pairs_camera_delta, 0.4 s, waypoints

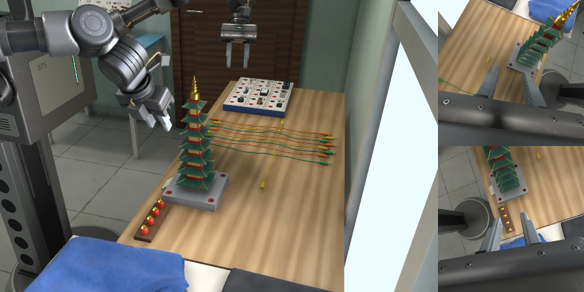R -140 -53 904, 19 51 84, 92 21 -34, 33. L 56 -256 1202, -7 99 -14, -99 -6 9, 41. Base. Camera 762, 1 -86 -51

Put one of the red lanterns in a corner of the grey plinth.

R: position x=-33 y=+129 z=+67 rotation rx=+0.1 ry=-8.6 rz=-5.0 | L: position x=+0 y=+0 z=+0 | base forward=+0 left=+0 turn_left=+0.0
